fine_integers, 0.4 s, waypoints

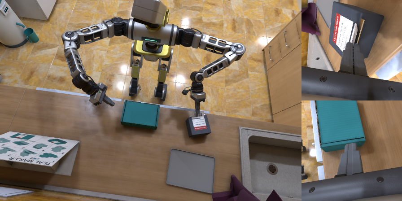R 542 -149 180, 18 67 -72, 97 0 25, 0. L 474 346 99, 75 24 -61, -58 -18 -79, 0. Base. Camera 866 66 1120, -37 -1 -93, -15 99 5
54241,-14867,18031,-17760,-19498,-9468,0,47413,34572,9912,-18703,13724,-6740,0,0,0,0

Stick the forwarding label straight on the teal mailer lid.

54303,-14844,17988,-17764,-19494,-9457,0,47636,32163,17572,-18588,13987,-6833,0,7,-8,-3
